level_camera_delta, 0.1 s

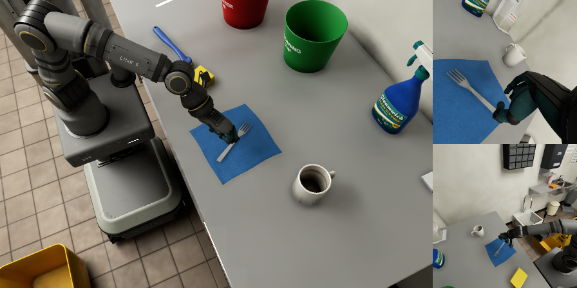R 0 770 439, 2 100 -1, 81 -3 -59, 11, tips 14 22 90, 15 56 91, 5 36 62. Camera 842, -2 88 48, 100 2 0

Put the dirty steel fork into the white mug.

R502545487500500500501t500500501i500500500m499500500
